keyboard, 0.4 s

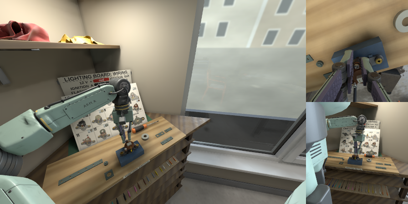R -129 382 359, 4 98 -17, 98 0 22, 13. Base. Camera 484, 0 47 88, 100 0 0

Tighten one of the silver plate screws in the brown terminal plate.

> a6 s5 q46 x5
